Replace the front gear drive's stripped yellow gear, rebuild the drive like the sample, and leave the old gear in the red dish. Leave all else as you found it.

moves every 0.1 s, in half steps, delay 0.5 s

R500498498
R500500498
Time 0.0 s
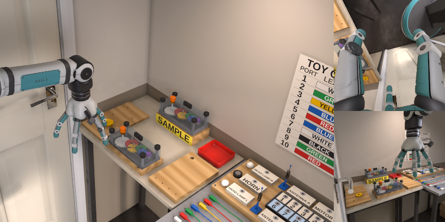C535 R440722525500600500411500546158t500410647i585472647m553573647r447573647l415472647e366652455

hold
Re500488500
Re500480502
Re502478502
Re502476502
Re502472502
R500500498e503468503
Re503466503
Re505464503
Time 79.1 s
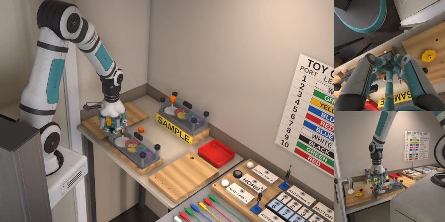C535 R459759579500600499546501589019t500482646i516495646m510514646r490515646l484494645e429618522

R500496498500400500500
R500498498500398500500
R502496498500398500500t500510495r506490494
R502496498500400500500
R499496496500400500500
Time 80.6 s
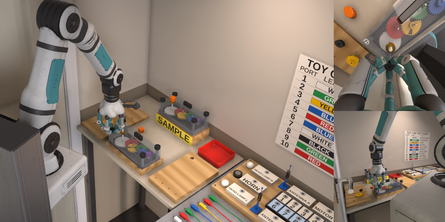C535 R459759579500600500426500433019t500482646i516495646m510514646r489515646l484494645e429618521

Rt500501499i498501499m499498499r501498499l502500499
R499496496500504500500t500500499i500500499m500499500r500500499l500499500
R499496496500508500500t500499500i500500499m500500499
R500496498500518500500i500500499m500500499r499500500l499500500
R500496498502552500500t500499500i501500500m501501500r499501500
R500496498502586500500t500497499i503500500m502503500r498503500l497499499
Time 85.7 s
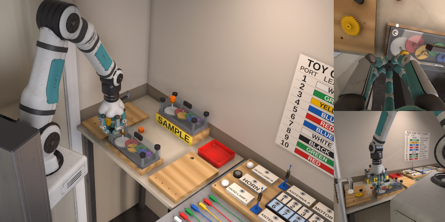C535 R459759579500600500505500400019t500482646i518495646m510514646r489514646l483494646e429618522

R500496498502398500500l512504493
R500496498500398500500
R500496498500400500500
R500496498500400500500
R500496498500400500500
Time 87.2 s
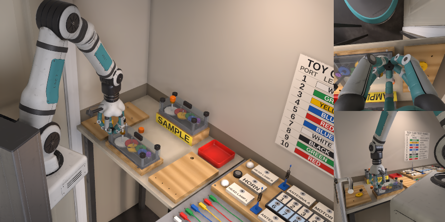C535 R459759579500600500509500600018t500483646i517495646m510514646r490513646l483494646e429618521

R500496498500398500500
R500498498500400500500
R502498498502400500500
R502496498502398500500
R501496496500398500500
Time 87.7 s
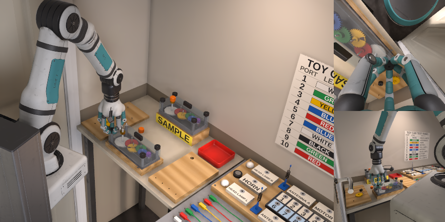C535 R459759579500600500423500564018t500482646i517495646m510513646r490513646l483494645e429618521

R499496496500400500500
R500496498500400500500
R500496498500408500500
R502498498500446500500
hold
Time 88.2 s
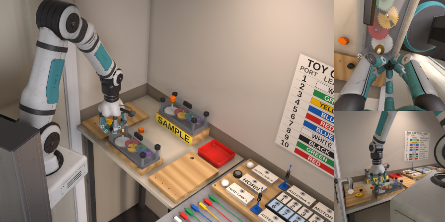C535 R459759579500600500404500473018t500482646i517495646m510513646r490513646l483494646e429618521

R502496498500498500500t500508496i488501494m493493495r508493494l511502494
R500496498t500506497i490500496m494495497r507495496l509501496
Rt500504498i493500497m496496498r505496497l506501497
R500498498500502500500t500501499i498500499m499498499r501498499l502500499
R500496498500504500500t500499500i500500499m500500499r500499500l500501500
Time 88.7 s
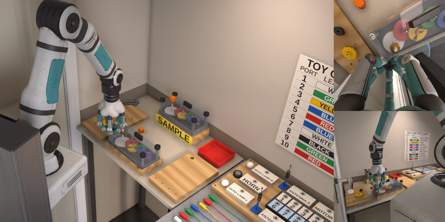C535 R459759579500600500437500422018t500482646i517495646m511513646r490513646l483494646e429618521

R500496498502508500500r499500500l499500500
R500496498502518500500i500500499m500500499r500501499
R500496498500552500500t500499499i500500499m500501499r499501499l499500499
R500498498500584500500t500497500i502499500m501502500r498502500l497499500
R502500498500598500500t500497500i503499500m501502500r498502500
R501498496500602500500t500498500l499499500
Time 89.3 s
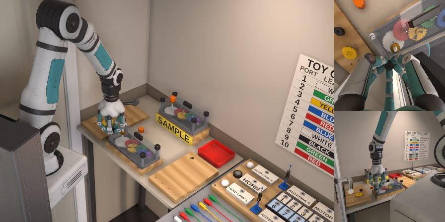C535 R459759579500600500436500423021t500481646i519494646m512515646r490514646l482494646e429618521

R499498496500602500500m501502500r499502500l499500500
R500498498500600500500t500499500l499500500
R500498498500600500500i501500501m501502501r499502501
R502498498500602500500t500499501l499499501
R502498498502602500500
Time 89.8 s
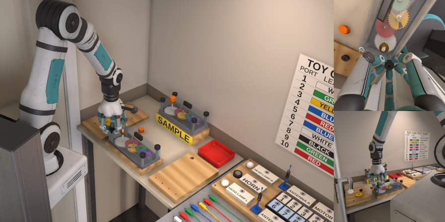C535 R459759579500600500401500489027t500477646i521493646m513517646r488517646l479493646e428618521

R502498498502600500500r499501500
R500498498500600500500
R500498498500600500500
R500498498500600500500
R502498498500602502500
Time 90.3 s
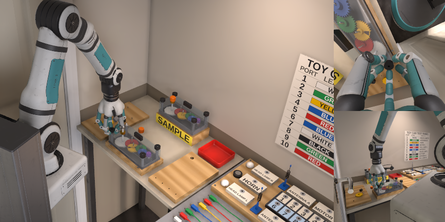C535 R459759579500600500428501569031t500476646i523493647m514519647r487518646l478493646e428618521

R502498498502602500500
R502498498500600500500
R500498498500600500500
R500498498500602500500
R499498496502602500500
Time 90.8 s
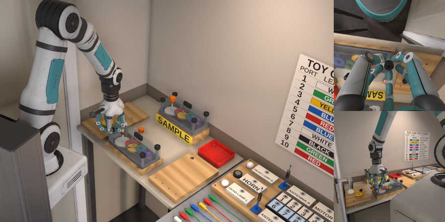C535 R459759579500600499525501597032t500476647i523493647m514519647r486519646l478492647e429618521

R501498496502600500500
R502498498500590500500
R500498498500554500500
R500498498
R500498498500502500500
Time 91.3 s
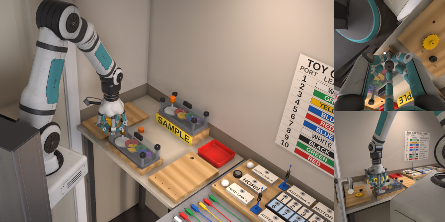C535 R459759579500600500594500534032t500476647i523493647m514519647r486519646l478492647e428618521

hold
hold
R502498498500498500500t500502500i498500500m498498500r501499500l502501500
R502498498500496500500t500505500i495501500m496496500r503496500l505502500
R502500498502494500500t500505500m496496500l505502500
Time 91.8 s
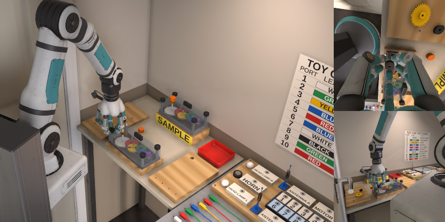C535 R459759579500600499600500492032t500476647i523493647m514519647r486519646l478492647e428618521

R502500498502490500500t500505500i495502500m497495500r503496500l506502500
R501500496500486500500t500502500i498501500m499498500l502501500
R501500496500478500500t500503498i495502497m496495497r503496498l506502497
R502500498500448502500t500507496i490503494m493490493r506492495l511505493
R500500498500416502500t500508495i488503493m492489492r506492494l512505492
R500498498500400500500t500507496i490502494m493490493l511506493
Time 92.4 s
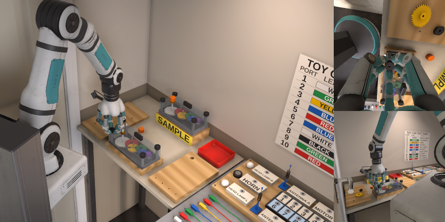C535 R459759579500600500600500494024t500480647i519493647m512516647r488517647l481494647e429618521

R500498498500396500500t500508496i489503494m492489493r507492494l512506493
R502498498500396500500t500509496i487503493m491488492r508491494l513507492
R502498498500398500500r508491493
R500498498500398500500
R500498498500398500500t500508495i487502493
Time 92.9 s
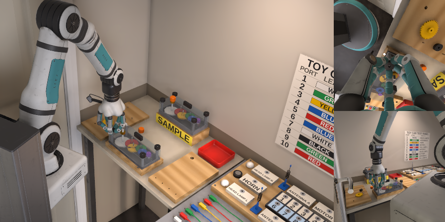C535 R459759579500600500590500544019t500483646i517495646m510514646r489514646l483493646e429618521

R500496498500400500500
R500496498500400500500
R502498498500398500500
R502496498500398500500
R500498498500400500500
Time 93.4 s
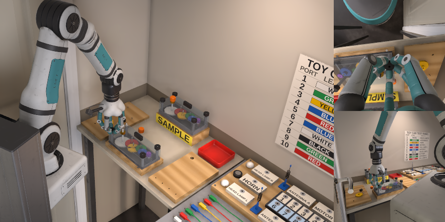C535 R459759579500600499513501599018t500483646i517495645m510514646r490514645l483494646e429618522

R500498498500400500500
R501498496500400500500
R501498496500400502500
R500498498500400502500m490488491r506490494l513507492
R500498498500400500500
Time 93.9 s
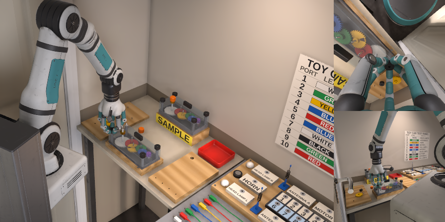C535 R459759579500600499432501574019t500483645i516495645m511514646r490514645l484494646e429618521

R500498498502398500500
R500498498502398500500
R501496496500420500500
R501494496500460500500
R502492498
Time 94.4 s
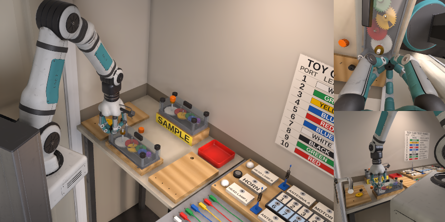C535 R459759579500600500401500487019t500483645i516495645m511514646r490514645l484494646e429618521

R500492498t500507497i489502495m491491494r505493496l511507494
R500492498500500500500t500505498i492501496m492493495r504494497l509506495
hold
Rm492492494
hold
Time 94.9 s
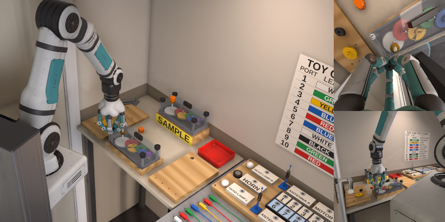C535 R459758579500600500437500422018t500483645i516495645m511514646r490514645l484494646e428618521

hold
R500484498500504500500
R497470503500512500500
R487476515500544500500
R481492525500576500500
R479504527500592500500t500507496i490501495m491491493r505492495l511507493
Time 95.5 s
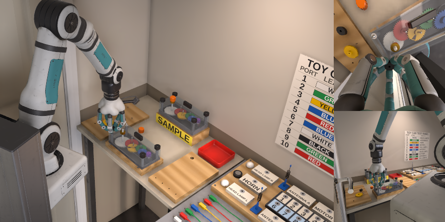C535 R459757579500600500438500422019t500483646i517495646m511514646r490514646l483494646e428618520

R479510525500596500500t500508496i488502494m490489492r506491494l513507492
R481514525502596500500t500509495i487502493m489488491r507490493
R481516525502596502500
R482518520500596502500r507490494
R482520520500596500500t500508496l514507492
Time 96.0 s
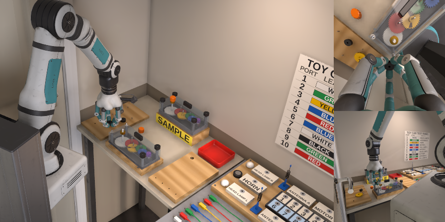C535 R455754584500600499407500462019t500483646i516495646m510514646r489514646l483494646e426617520

R484522520502596500500
R485524518502596500500
R487524515500596500500
R489528515500598502500
R490532512502600502500
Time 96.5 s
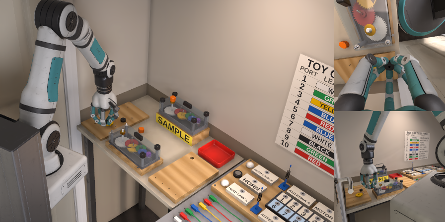C535 R450758591500600499410500543019t500483645i516495646m510514646r490514645l483494646e426620526

R492536508500602500500
R493536506500596500500
R497536503502562500500
R500532498502526500500
R501518496t500506497i490501495m490491493r506492495l511507493
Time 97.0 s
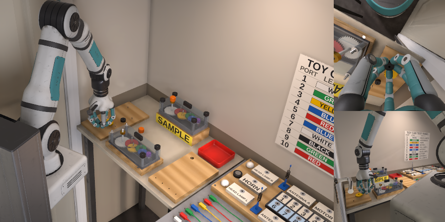C535 R446767596500600500490500599019t500483646i516495645m510514646r490514645l483494646e427625535

Rt500505497i492500496m491492494r504494496l509506494
Rr505493496l510506494
Rr504494496l510506494
Rt500504498i494500497m494494496r503495497l507505496
Rt500501500i498500499m498498499r501498499l503502499
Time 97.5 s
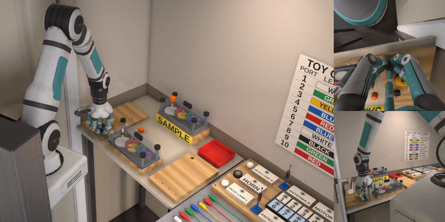C535 R445776597500600500538500593019t500483646i516495646m510514646r490514645l483494646e428629541

Rt500499500i501500500m500501500r500501500l499500500
hold
Rt500499500m500501500r499501500
Rt500499500i501499500m500501500l499500500
Rt500497500i503498500m502502500r498502500l497499500
Rt500496500i504498500m502503500r498503500l495499500
Rt500497500i503499500l497499500
Rr499501500
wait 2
R500494500
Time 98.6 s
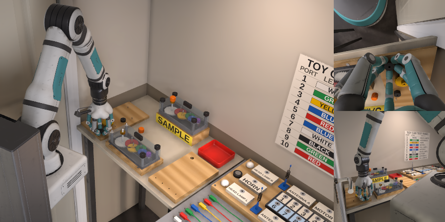C535 R445776597500600500537500593025t500480646i519493646m512517647r488517646l480493646e428629541

R502478498
R503458495500506500500t500499500i501500500m501501500r500501500l499500500
R510440488500534500500r499501501
R516432480500564500500t500498501i502500501
R526436468500584502500r499501501
R536446457500596502500
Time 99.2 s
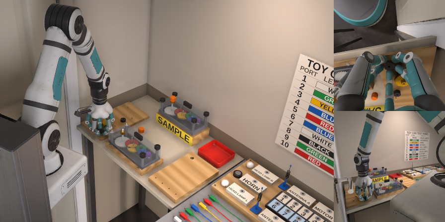C535 R445775597500600500537500593030t500477646i522493646m513519647r486518646l478493646e428629541

R542456452498602500500
R544464447498602500500
R545470445500602500500
R549476442500602500500
R550480442500602500500
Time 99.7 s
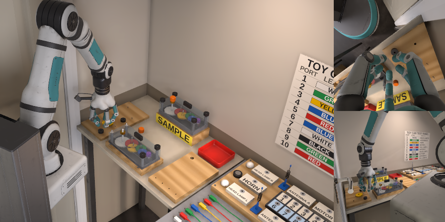C535 R450759592500600501579500561033t500475647i523493647m514520647r485520647l477493646e426621529

R548484440498602500500
R548488440498602498500
R548490440498602498500
R550494442500602500500
R550498440500602500500
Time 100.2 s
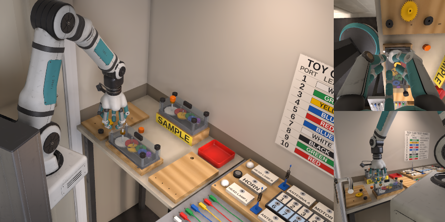C535 R462751578499600501595501468033t500475647i523493647m514520647r485520647l477493646e427616516

R550502440498602498500
R549504442498602498500
R549510442500602498500
R547516444500596498500
R537528455500568500500
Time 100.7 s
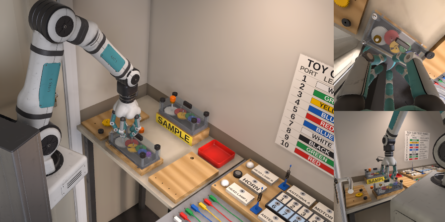C535 R476748562499600501526501403033t500475647i524493647m514520647r485520647l477493646e428614508

R526538470500538500500
R513538483498516498500
R503532495498504498500
R498518500
R498506498
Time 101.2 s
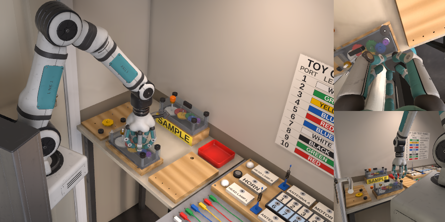C535 R490751546500600501438500422033t500475647i524493647m514520647r485520647l477493646e432614505

hold
R500498498
Rt500502500i498500500m499498500r501499500l501500500
R500498500500498500500t500505500i495501500m497496500r503496500l504501500
R500500500500496500500t500505500m497496500
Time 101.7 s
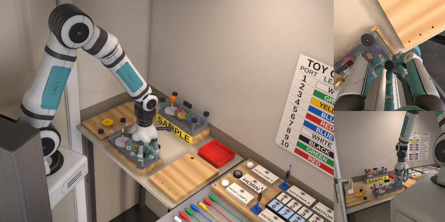C535 R492760544500600500429500429033t500475647i524493647m514520647r485520647l477493646e440617508

R500500498500494500500t500505500i495502500m497496500r503496500l504502500
R500500498502492500500t500505500i495502500m497496500r503496500l505502500
R500500498502488500500t500501499i499501499m499499499r501499499l501500499
R500500498500478500500t500504497i494502496m496494496r504495496l505501497
R500500498500446500500t500508495i489503493m493489493r508490493l510503494
R500500498500414500500t500511495i487504493m492487492r509488492l513506493
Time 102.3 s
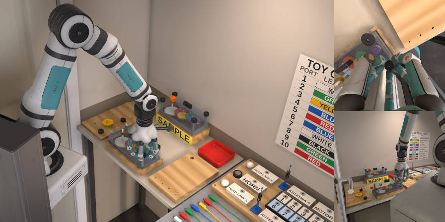C535 R492760544500600500431500428025t500480647i520494647m512517647r488517647l480493647e440617508

R500498498500402500500t500510495r509489493l512506493
R500498500500400500500
R500498498500400500500i488503493
R500498498500398500500i488502493
R500498498500398500500l511507493
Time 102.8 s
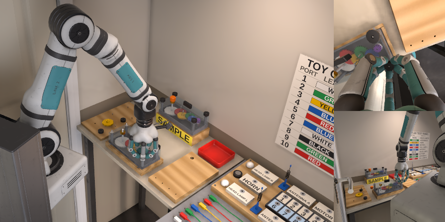C535 R492760544500600500450500413020t500482646i516495645m510515646r489514646l483493646e440617508

R500498498500400500500
R500498498500400500500
R500498498500398500500
R500498498500398500500
R502498498500398500500
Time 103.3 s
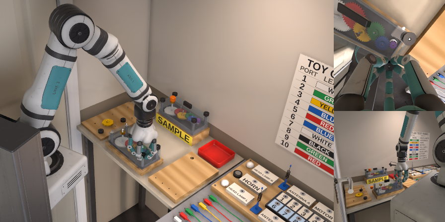C535 R492760544500600500550500414019t500483646i516495645m510515646r489514646l483494645e440617508

R502498498500396500500
R500498498500396500500i488502494m493487492
R500498498500396500500
R500498498500394500500
R500498498500396500500
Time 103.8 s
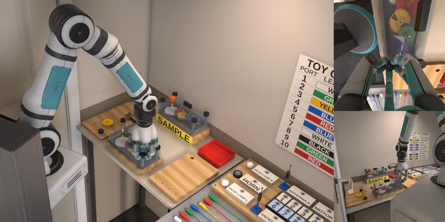C535 R492760544500600500600500493019t500482646i516495645m510515646r490514646l483494645e440617508

R500498498500398500500
R500498498500400500500
R500498500500400500500
R500498500500398500500
R500498498500398500500
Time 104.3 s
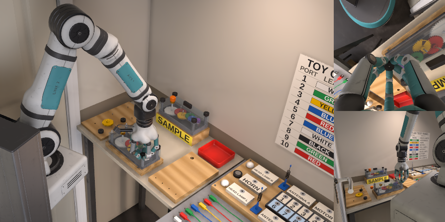C535 R492760544500600500568500574019t500482646i516495646m510514646r490514646l483494645e440617508

R500498498500400500500
R500498500500400498500l510507494
R500498500500400498500
R500496498500398500500
R500498498500398500500
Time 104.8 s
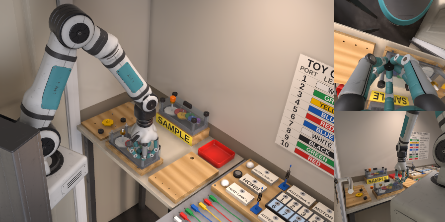C535 R492760544500600500477500597019t500482646i516495646m511514646r490514646l483494645e440617508

R500498500500400500500
R500496500500400500500
R500498498500414500500
R500498498502454500500
hold
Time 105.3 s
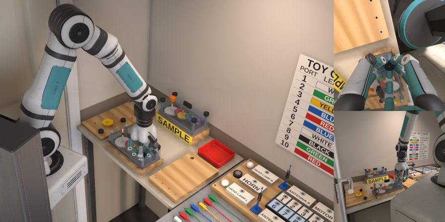C535 R492760544500600500404500528019t500482646i516495646m511514646r490514646l483495645e440617508

hold
R500498500500502500500t500509496i490503495m493489493r506490494l509505495
R500498500500504500500t500504498i496501498m497495497r502496498l504502498
R500496500500506500500t500499500i500499500m500500501r499500500l499500500
R500498498500516500500m500501500
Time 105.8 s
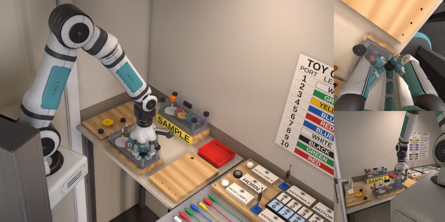C535 R492760544500600500408500461019t500482646i516495646m511514646r490514646l483495645e440617508

R500498498500550500500t500499500i501500500r499500500l499500500
R500498498500586500500m500500499r499500500
R500498500500600500500t500498499i502500499m501502499r499501499l498499499
R500498500500602500500t500497500i504499499m502503500r498502499l497499500
R500500498500604500500t500497500
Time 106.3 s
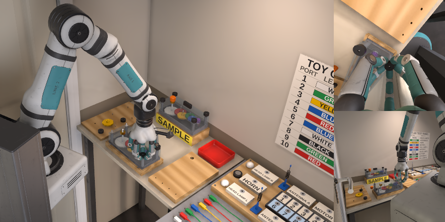C535 R492760544500600500406500465022t500481646i517494646m512515647r489515646l482494646e440617508

R500500498500604500500r498502500
R500498498502604500500t500498500i502500501m501501500r499502501l499499501
R500498498502604500500m501501500r499502501l498499501
R500498498500604500500m501501500
R500498498500604500500
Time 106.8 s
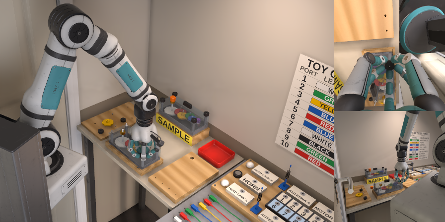C535 R492760544500600500407500537026t500479646i519493646m513517646r488516646l480494645e440617508

R500498498500604500500
R498500498500604502500
R500500500500604502500i501500500
R500498500500604500500
R500498498500602500500
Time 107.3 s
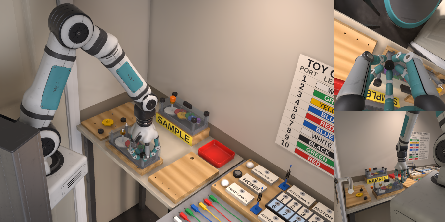C535 R492760544500600500480500598031t500476646i523493646m514519646r486519646l478493646e440617508

R500498498500602500500
R500498498500604500500
R500498498500604500500
R500498498500604500500
R500498498500604498500
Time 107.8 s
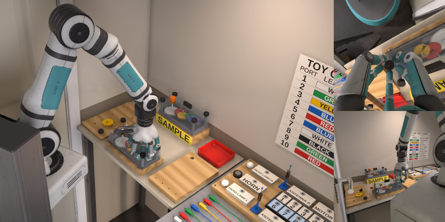C535 R492760544500600500572500570032t500476646i523493646m514519646r486520646l477493646e440617508

R500498498500604498500
R500498498502604500500
R500500498502604500500
R500500498500604500500
R498498500500602500500
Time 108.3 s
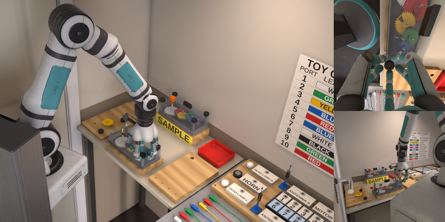C535 R492759544500600500595500469032t500476646i524493646m514519646r486520646l477493646e440617508

R500498500500602500500
R500498498500604500500
R500498498500604500500
R500498498500604500500
R500500498500576500500
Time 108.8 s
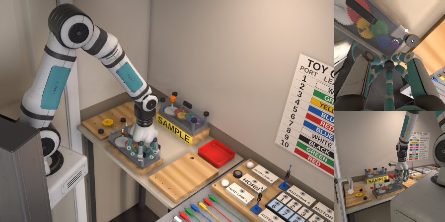C535 R492760544500600500525500403032t500476646i524493646m514519646r486520646l477493646e440617508

R500500498500534500500
hold
hold
R500498500500496500500t500501500i499500500m499499500r501498500l502500500
R500500500500494500500t500504500i496501500m497497500r502496500l504501500
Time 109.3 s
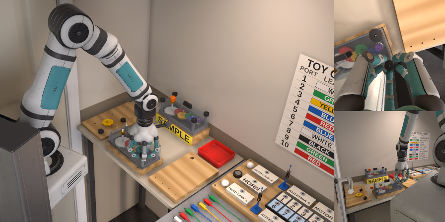C535 R492759544500600500435500424032t500476646i524493646m514519646r486520646l477493646e440617508

R500500498500494500500l504501500
R498500498500492500500t500504500i496501500m497496500r503496500l504502500
R498500498500486500500t500504500i496501500m497496500r503496500l505502500
R500500498502478500500t500504500i496501500
R500500498502448500500t500501500i498501499m499498499r502498499l502501499
